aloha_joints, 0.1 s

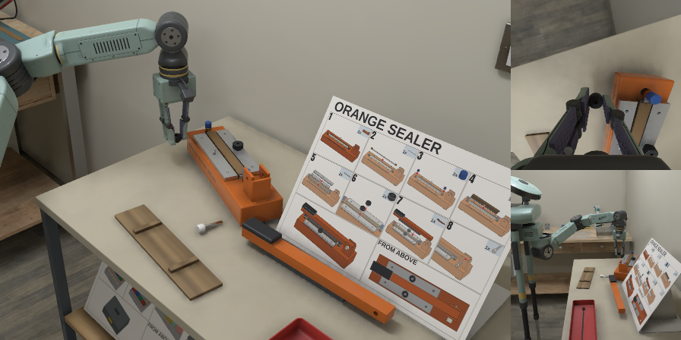R joints -51 111 79 90 68 100 64, 740 15 920, 0 -1 -100, 95 -31 0, 22. Torso joints 531. Base. Camera -86 -970 1630, 63 56 -53, 68 -73 3
[-0.884, 1.944, 1.371, 1.574, 1.185, 1.752, 1.125, 0.18, 0.531, 0.000, 0.000, 0.000]

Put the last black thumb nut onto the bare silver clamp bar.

[-0.803, 1.996, 1.377, 1.519, 1.146, 1.765, 0.956, 0.14, 0.531, 0.000, 0.000, 0.000]
